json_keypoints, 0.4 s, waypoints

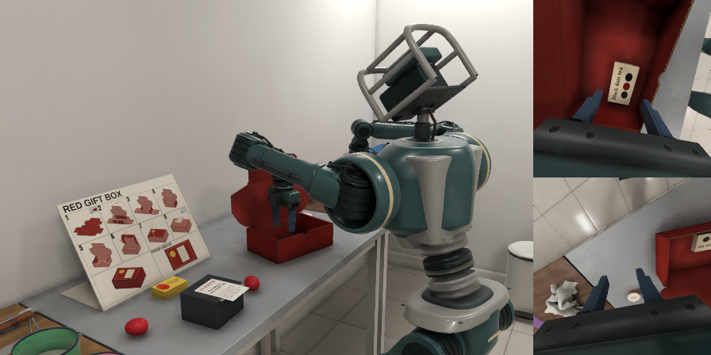R 443 -248 965, 15 0 -99, 0 100 0, 48. L 491 41 879, 1 1 -100, -100 4 -1, 67. Base. Camera -602 1022 1390, 75 -62 -23, -64 -76 -2
{"right": {"points": [425.7, -248.3, 1083.8, 443.4, -282.2, 965.0, 443.2, -214.1, 965.1]}, "left": {"points": [490.2, 40.0, 999.5, 447.7, 42.6, 879.2, 534.4, 39.3, 879.8]}, "base": [0.0, 0.0, 0.000]}

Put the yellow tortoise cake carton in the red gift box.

{"right": {"points": [426.2, -247.5, 1083.8, 443.4, -282.1, 965.2, 443.3, -214.0, 964.9]}, "left": {"points": [435.7, 77.3, 1049.9, 395.2, 94.8, 930.1, 475.4, 61.6, 929.6]}, "base": [0.1, 0.1, 0.000]}
